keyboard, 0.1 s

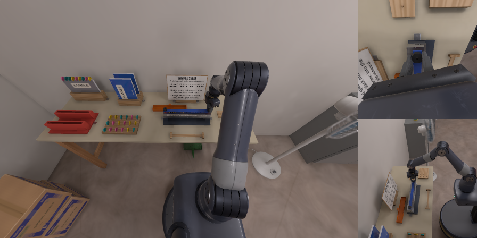R 213 617 568, -1 100 0, 27 0 -96, 26. Base. Head 0 52. Camera 723, 0 79 61, 100 0 0

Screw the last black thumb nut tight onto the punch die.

> d1 e6 x9
